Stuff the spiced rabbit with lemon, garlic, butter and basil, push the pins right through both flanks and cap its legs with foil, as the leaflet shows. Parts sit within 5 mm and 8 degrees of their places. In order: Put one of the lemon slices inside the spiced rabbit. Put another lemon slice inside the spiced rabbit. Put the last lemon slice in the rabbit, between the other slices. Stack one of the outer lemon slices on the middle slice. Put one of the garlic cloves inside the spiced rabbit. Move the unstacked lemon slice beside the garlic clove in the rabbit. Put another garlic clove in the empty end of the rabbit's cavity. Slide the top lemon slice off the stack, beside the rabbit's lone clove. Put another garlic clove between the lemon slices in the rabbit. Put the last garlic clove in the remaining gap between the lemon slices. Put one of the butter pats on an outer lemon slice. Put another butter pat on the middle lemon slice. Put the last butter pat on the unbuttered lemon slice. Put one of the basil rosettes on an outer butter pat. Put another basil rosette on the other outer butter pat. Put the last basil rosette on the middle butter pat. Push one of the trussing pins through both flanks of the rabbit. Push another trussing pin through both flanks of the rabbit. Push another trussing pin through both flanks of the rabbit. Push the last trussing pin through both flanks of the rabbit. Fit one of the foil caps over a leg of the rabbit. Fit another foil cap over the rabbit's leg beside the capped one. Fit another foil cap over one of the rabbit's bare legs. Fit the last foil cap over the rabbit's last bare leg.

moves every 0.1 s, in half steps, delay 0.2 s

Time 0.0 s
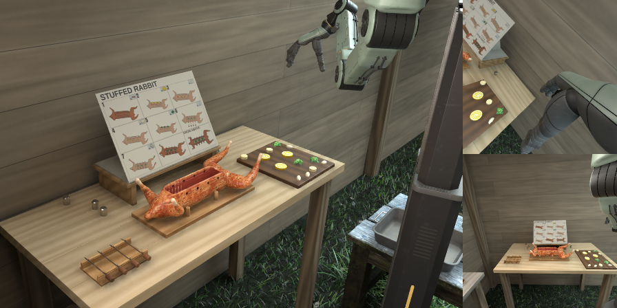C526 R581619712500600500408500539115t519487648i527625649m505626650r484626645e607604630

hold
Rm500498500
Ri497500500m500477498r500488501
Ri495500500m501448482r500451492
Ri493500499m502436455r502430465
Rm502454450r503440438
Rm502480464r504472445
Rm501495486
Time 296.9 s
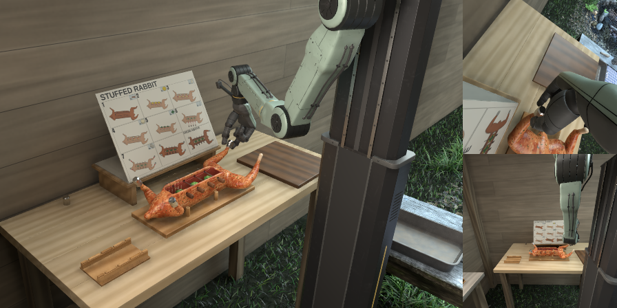C526 R507678645458583463566556549017t519530649i520580650m508552585r486549576e551624571

Rr500500501
Rr500500501
Rm500501501
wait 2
R508484505
R514470512
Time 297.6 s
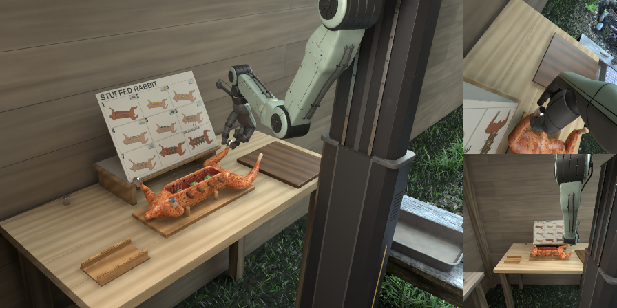C526 R507678645458583463566556549017t520531649i520582650m508553589r486549579e551624571

R516462516503494498500
R516460511504488495500t500499500
R507464496508478490500t500498500i500502500
R496472477512470488500
R485476458514468489500
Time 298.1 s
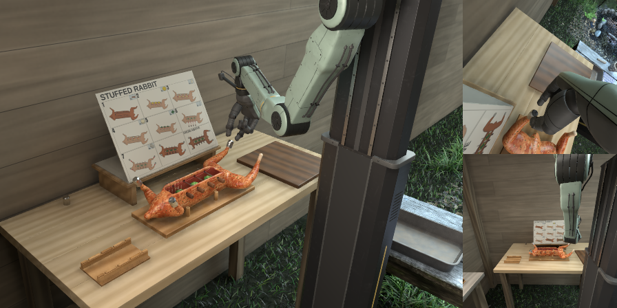C526 R511668647464586462563552557018t520530649i520582650m508553589r486549579e551624572

R476478444516468488500
R467480432516466488500
R457482423515466491500
R448486417517468493500
R441490412515466494500
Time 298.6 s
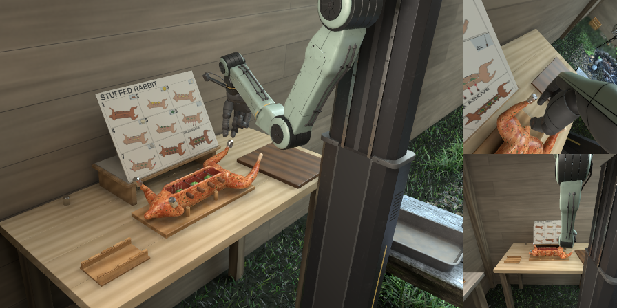C526 R504662632485594469546534582020t519529649i520583650m508553590r486549579e550629558

R434492409514466496500
R432492408514466496500
R433492410515466498500
R434492411513466499500
R437490414514466501500
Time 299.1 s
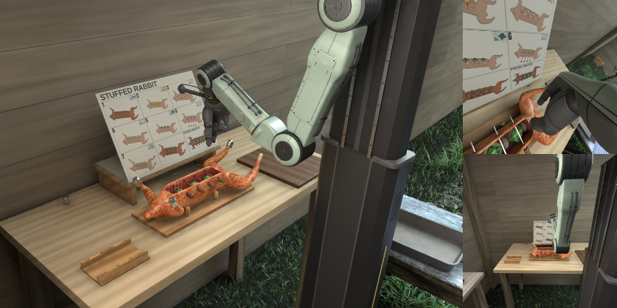C526 R487660607498598482518518597020t519529649i520583650m508553590r486549579e552633543

R438488416513464502500
R441488416513466502500
R445490423514470504500
R457492439509474504500
R470494457505482504500
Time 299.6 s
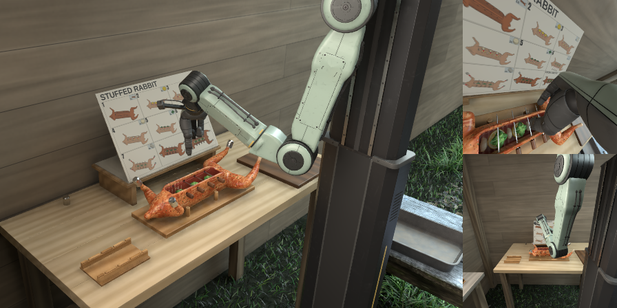C526 R471657585502600497486503599020t519529649i520583650m508553590r486549579e553634534

R485498479502492503500
R494500494
hold
hold
hold
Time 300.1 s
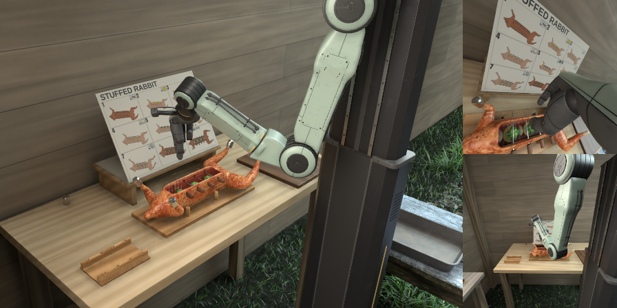C526 R466656579500600500478500598020t519529649i520583650m508553590r486549579e554634533

B500500505
B500500513
B500500523
R501500497 B500500532
R501500497500498500500 B500500540
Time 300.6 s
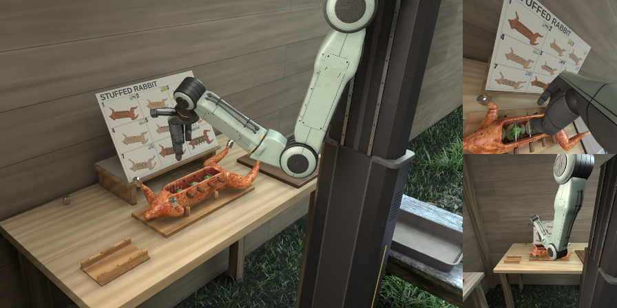C526 R465656575500600500475500597020t519529649i520583650m508553590r486549579e554634532

B500500547
B500500553
R499500498 B500500558
B500500561
B500500563
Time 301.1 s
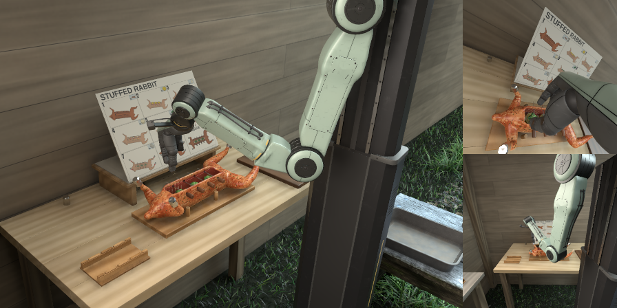C526 R461656551500600500456500590020t519529649i520583650m508553590r486549579e557634526

B500500564
B500500563
B500500561
B500500557
B500500552
